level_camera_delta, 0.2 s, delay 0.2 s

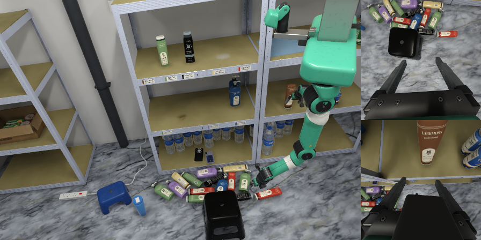R 676 1277 1595, -3 84 54, 100 7 -6, 80. L 278 1410 976, -14 93 34, 96 5 27, 80. Base. Camera 2000, -8 64 76, 99 13 0

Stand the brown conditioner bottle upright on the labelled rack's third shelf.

R523481532509488491500 L500500500500500500500 B500500500
